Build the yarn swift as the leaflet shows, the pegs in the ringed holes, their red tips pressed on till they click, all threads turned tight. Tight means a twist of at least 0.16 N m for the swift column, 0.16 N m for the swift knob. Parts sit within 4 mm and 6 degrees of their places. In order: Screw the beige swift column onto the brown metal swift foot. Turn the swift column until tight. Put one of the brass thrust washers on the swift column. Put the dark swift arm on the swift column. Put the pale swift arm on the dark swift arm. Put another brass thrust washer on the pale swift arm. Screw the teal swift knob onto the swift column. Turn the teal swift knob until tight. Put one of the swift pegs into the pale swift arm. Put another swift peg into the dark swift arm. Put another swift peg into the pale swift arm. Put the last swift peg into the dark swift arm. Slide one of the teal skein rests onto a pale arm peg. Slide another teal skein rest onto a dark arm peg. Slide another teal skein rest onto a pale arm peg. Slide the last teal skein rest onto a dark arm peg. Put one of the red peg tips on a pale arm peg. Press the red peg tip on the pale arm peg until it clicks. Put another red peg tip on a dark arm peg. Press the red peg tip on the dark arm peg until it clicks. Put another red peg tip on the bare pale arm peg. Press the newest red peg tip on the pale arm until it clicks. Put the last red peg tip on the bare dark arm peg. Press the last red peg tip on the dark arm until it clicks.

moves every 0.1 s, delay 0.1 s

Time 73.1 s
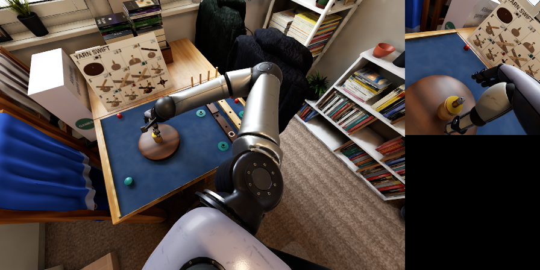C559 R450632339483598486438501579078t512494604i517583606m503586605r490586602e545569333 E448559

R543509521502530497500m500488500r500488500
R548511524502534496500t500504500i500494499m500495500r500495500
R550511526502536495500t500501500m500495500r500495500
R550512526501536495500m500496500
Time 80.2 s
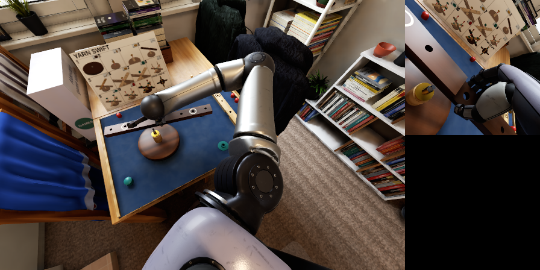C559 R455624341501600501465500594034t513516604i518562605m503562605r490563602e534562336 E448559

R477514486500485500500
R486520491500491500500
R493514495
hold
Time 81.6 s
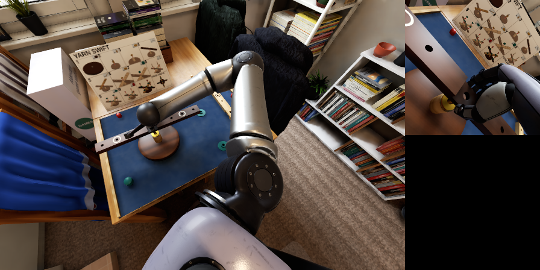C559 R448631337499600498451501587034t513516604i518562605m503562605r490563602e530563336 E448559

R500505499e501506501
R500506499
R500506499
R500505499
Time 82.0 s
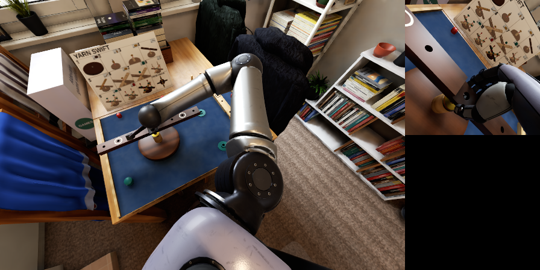C559 R448634337499600498451501587034t513516604i518562605m503562605r490563602e529565337 E448559

R500505499
R500505499t499528491i499484496r501495499
R500506499
R500505499
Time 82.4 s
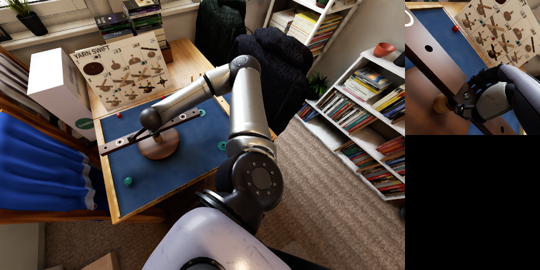C559 R448636337499600498452501587034t512516604i518562605m503562605r490563602e529566337 E448559

R500505499
R500505499
R500506499
R500506499
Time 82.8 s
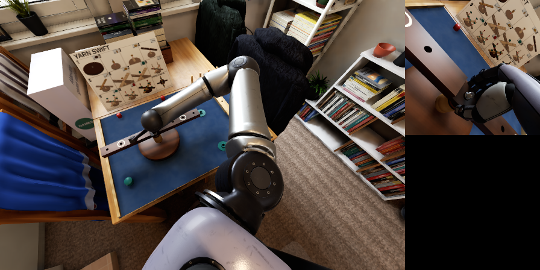C559 R448638337499600498451501587034t512515604i518562605m503562605r490563602e528566337 E448559

R500505499
R500503499
hold
hold
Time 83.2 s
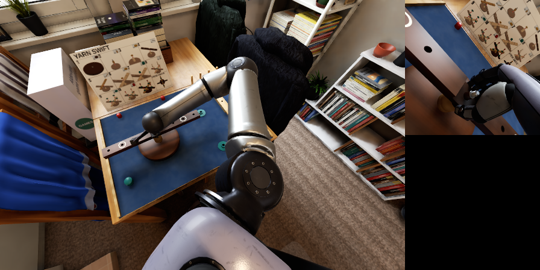C559 R448640337499600498451501587034t512515604i518562605m503562605r490563602e528567337 E448559

Rt501523494i500487497m500493498r500496499
Rt500509498i500495499m500497499r500499500
R500498499t500499500i500501500m500501500r500501500
R500495499t500498500i500502500m500502500r500502500
R500483499t500497500i500503500m500503500r500503500
R500469500500501500500t500497500i500504500m500504500r500504500
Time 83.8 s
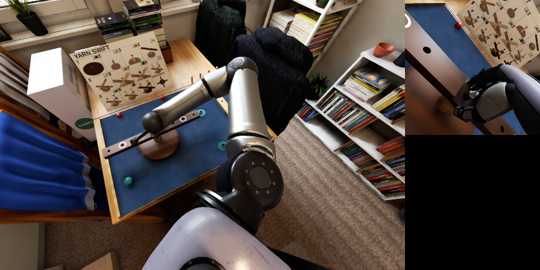C559 R448639337499600498451501587039t512513604i518564605m503565605r490565602e528566337 E448559

R507453502500504500500t500492500i500508500m500508500r500508500
R517447506500509500500t500494500i500506500m500506500r500506500
R537461513500518500500t501497500
R555483520500526499500
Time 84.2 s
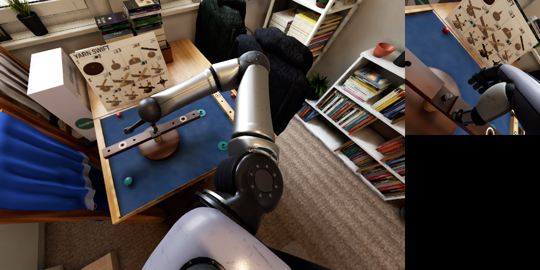C559 R457622341499600499465501594052t512507604i518571605m503572605r490572602e537562335 E448559

R565504524500531499500
R568516525500533499500
R568522525501533499500
R568524525501533499500
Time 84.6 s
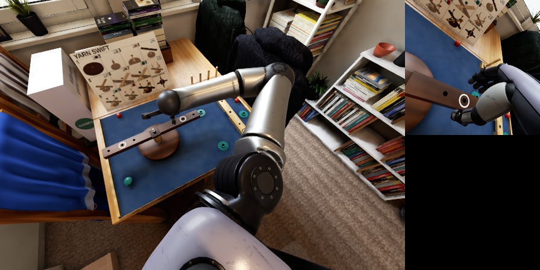C559 R478626349498600499500501600052t513507604i518571605m503572605r490572602e554570330 E448559

R568524525501533499500
R568524526500534499500
R568524526500534499500
R568523526500533499500
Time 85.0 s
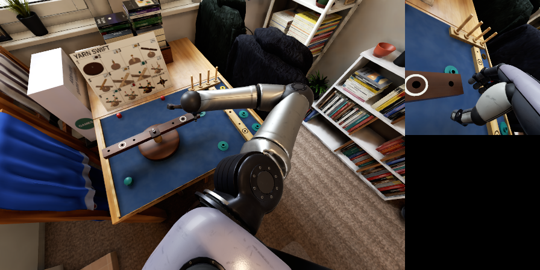C559 R503634359498600499541501591052t513507604i518571605m503572605r490572602e567578321 E448559

R568523525501533498500e521508480
R567523525500533498500e514506485
R565523525500532499500
R561524523500530499500
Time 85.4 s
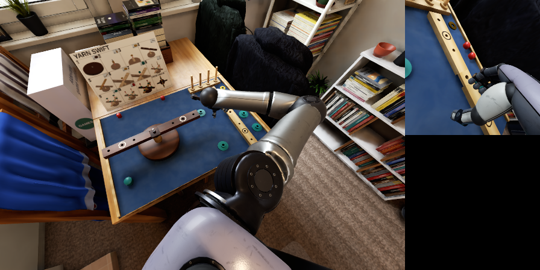C559 R527643368499600499574501567052t513507604i518571605m503572605r490572602e573581314 E448559

R551525519501525499500
R538524514501519499500
R521516508
R509507503
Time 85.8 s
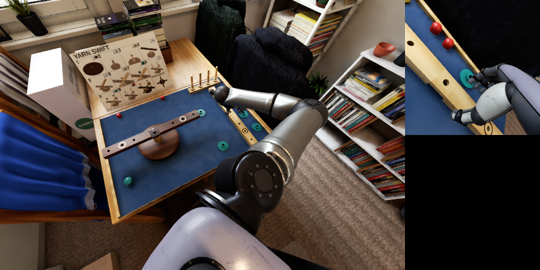C559 R543652374500600500589500546052t513507604i518571605m503572605r490572602e573582314 E448559

hold
hold
R499499499500501500500
hold
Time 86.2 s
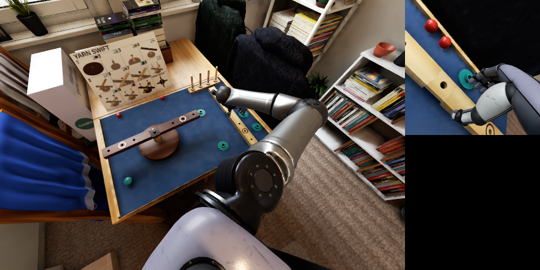C559 R543652374500600500589500545052t513507604i518571605m503572605r490572602e574582314 E448559

hold
R499510500t500502500r500498500
R499520501500499500500t500508500i500496500m500498500
R499524501t500502500i500498500
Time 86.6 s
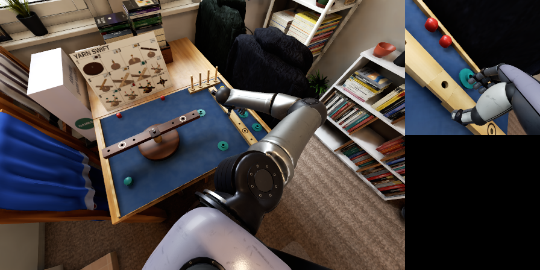C559 R543655374500600500589500545050t513509604i518571605m503571605r490570602e572581315 E448559

R499520500t500509500i500495500m500497500
R499512499t500498500i499500500m500499500
Ri500501500
hold
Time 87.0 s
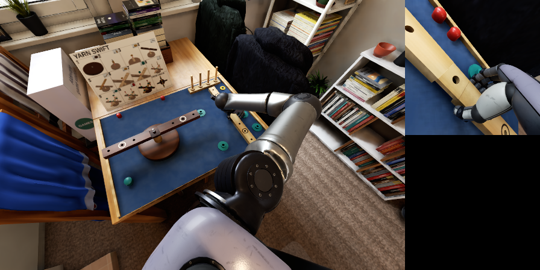C559 R543661374500600500589500545045t513512604i517568605m503569605r490570602e570580318 E448559

hold
hold
Rt500504500i500496500m500496500r499496500
Rt500505500i500495500m500495500r499495500
Rt500505500i500495500m500495500r500495500
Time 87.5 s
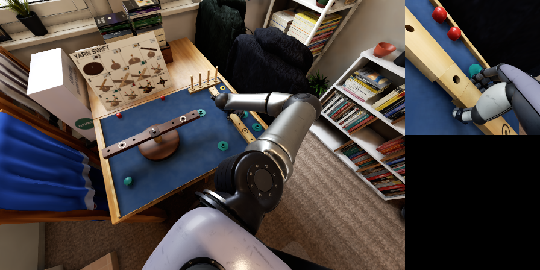C559 R543661374500600500589500545042t513512604i518567605m503567605r489567602e570580318 E448559

Rt500504500i500495500m500495500r500495500
Rt500504500i500500499m500501500r500495500
Rt500506499i500496499m500498499r500495500
Rt501521495i500489498m500494498r500497499
Rt503534488i499480496m500489497r501495499
Rt504537485i499479494m500489497r501494498
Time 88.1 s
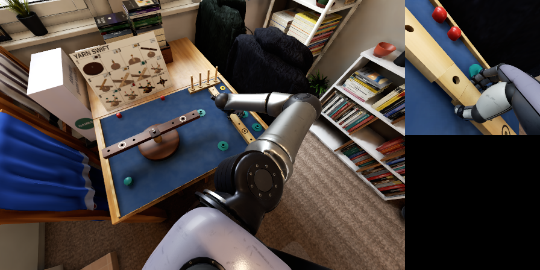C559 R543661374500600500589500545034t513517604i517563605m503563605r490563602e570580318 E448559

Rt504538485i499478494m501488497
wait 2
Ri500477493
hold
R500498500501500500500
R499491499503500501500
R499482499505500503500
R499471498505500503500
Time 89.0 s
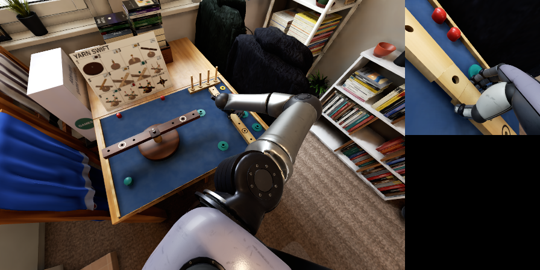C559 R543660374499600502589500546034t513516604i519562605m504563605r490563602e572581315 E448559

R498463497504500502500
R489455494503500501500
R476452488
R459459480
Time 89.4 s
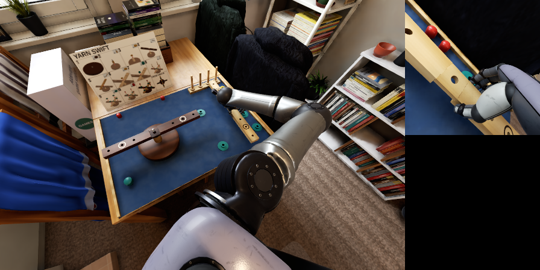C559 R541646373496600506589501546034t514516605i518562605m504563605r490563602e576583310 E448559

R446469473500499500500
R437478470
R434482468500499500500
R433485467500499500500
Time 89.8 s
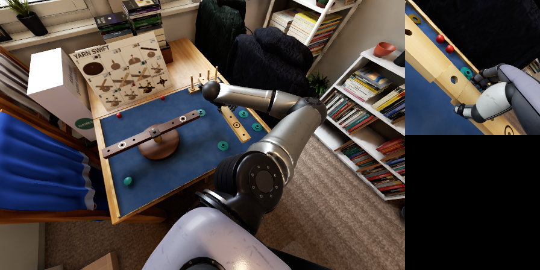C559 R522635364496600507589501546034t514516605i518562605m504563605r490562601e568578319 E448559

R433485467
R434486467500499500500
R434485467
R433485466499499500500
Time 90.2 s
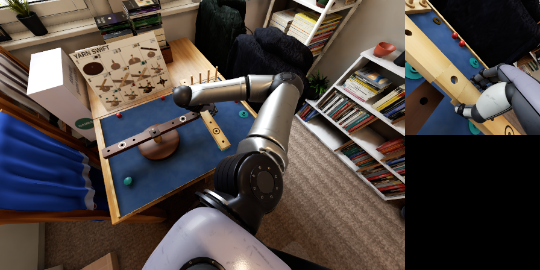C559 R495629351496600507588500548034t514516605i518562605m504563605r490562601e548567332 E448559

R433485465499499500500e425462514
R433486465e420455503
R434486467500499500500e419455492
R435491468t503538484r500496500e423469486
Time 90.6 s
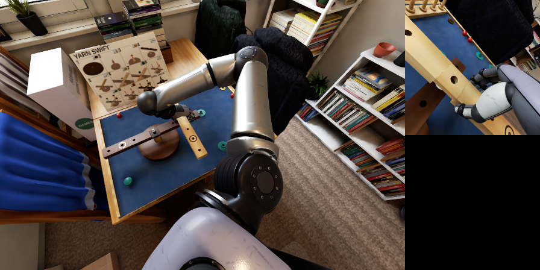C559 R474625340496600506587500549034t514516605i518562605m504563605r490562601e520553334 E448559

R440498469e433487485
R453512475500499501500
R469522483
R485519492
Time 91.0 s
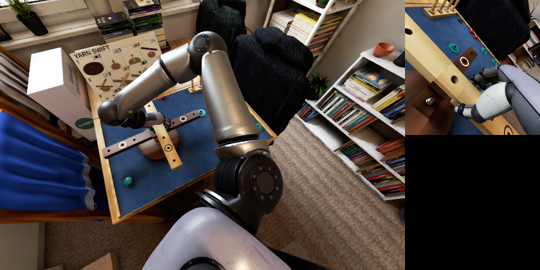C559 R455626331497600506587500550034t514516604i519562605m504563605r490563602e499551330 E448559

hold
hold
hold
hold
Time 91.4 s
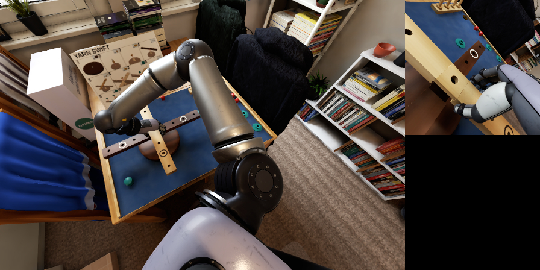C559 R452630330496600506587501550034t514516604i519562605m504563605r490563602e497552330 E448559

hold
hold
hold
R500497498
hold
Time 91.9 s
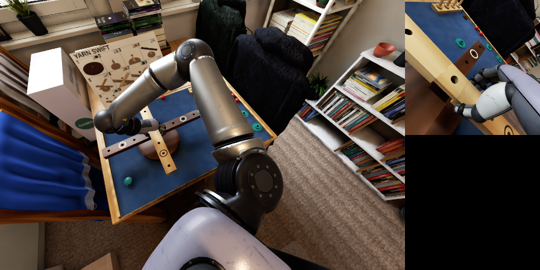C559 R452630330496600506587501550034t514516604i519562605m504563605r490563602e497552330 E448559

hold
R500499499
hold
R501500499
R501502498500499500500
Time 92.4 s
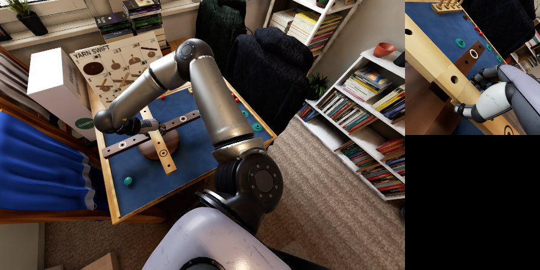C559 R452630330496600506587501550034t514516604i519562605m504563605r490563602e497552330 E448559

R502504498
R501505499
R501506499500500500500
R500506499
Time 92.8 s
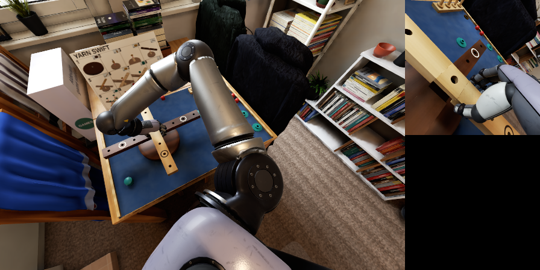C559 R453632330496600506586501551034t514516604i519562605m504563605r490563602e497553330 E448559

R500505498
R500503498500500500500
R500502499
hold
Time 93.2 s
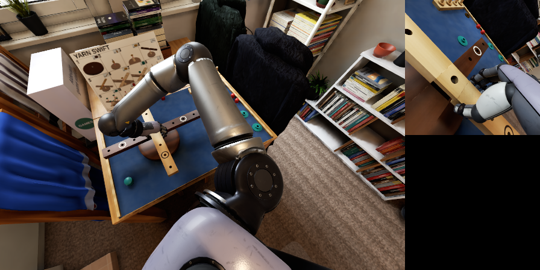C559 R453635330496600505586501551034t514516604i519562605m504563605r490563602e496554330 E448559

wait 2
R500498498
R500499498
R500500498
R500501498
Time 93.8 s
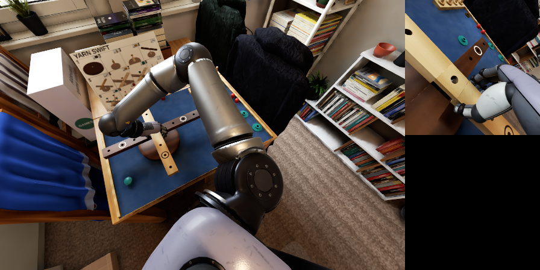C559 R453635329496600505586501551034t514516604i519562605m504563605r490563602e496555330 E448559

R500501498
R500502498
R500502498
R500502499
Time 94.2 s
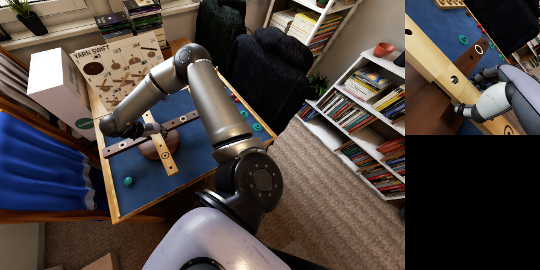C559 R453636329496600505586501551034t514516604i519562605m504563605r490563602e496555330 E448559

R500501499
R500501499t502538484i498478494r500494499
R500501498
R500502498
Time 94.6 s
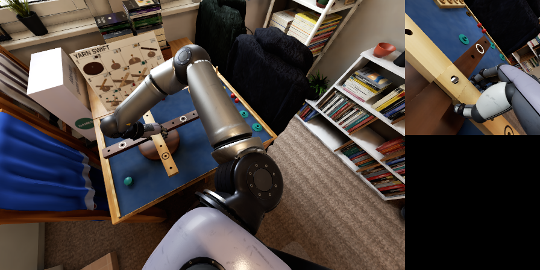C559 R453637329496600505586501551034t513516604i517563605m504563605r490563602e496556330 E448559

R500502498
R500502499
R500502499500501500500
R500503499
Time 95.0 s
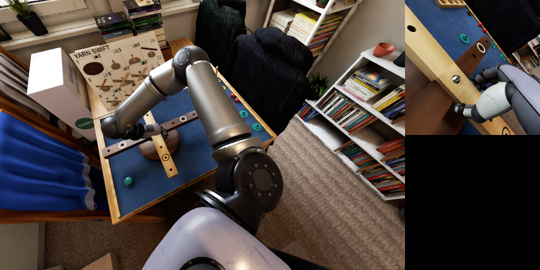C559 R453638329496600505586501550034t514516604i517563605m504563605r489562602e495556330 E448559

R500503498501501500500
R500502498501501500500
R500501498
R500500499500501500500
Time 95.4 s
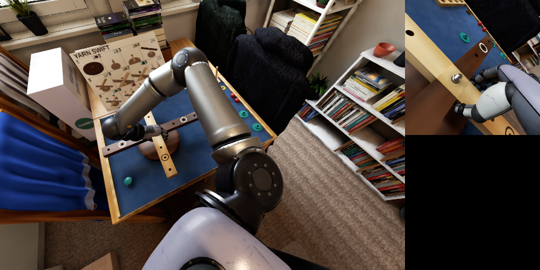C559 R452640329496600506587500549034t514516604i517563605m504563605r489562602e494557330 E448559

hold
hold
Rt500530490i501483496m500491498r501496499
R500498499t500511498i500494499m500497499r500499500
R500497499t500499500i500501500m500501500r500501500
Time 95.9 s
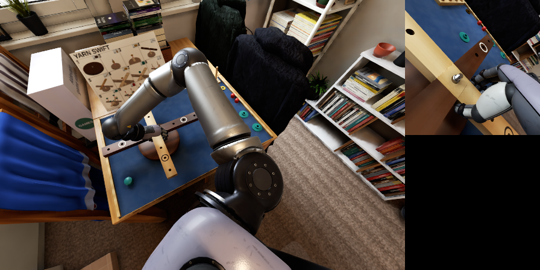C559 R452640329496600506587500549034t513516604i517563606m503563605r490563602e494557330 E448559

R500494499t500498500i499502500m500502500r500502500
R500486498t500497500i499503500m500503500r500503500
R500475499t500497500i499504500m500504500r500505500
R499464499t500490499i500510500m500510500r500509500
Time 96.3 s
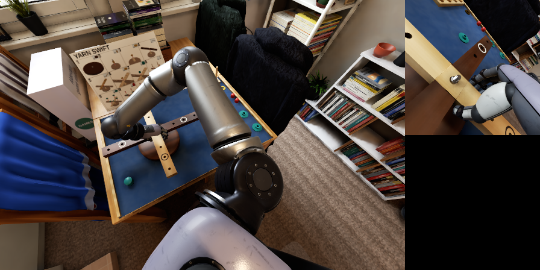C559 R453637329496600506587500549040t513513605i516566606m503565605r489565602e496555330 E448559

R500460499t500493500i501507500m500507500r500506500
R500471498t499496500i501503500m500503500
hold
R500496499i501499500
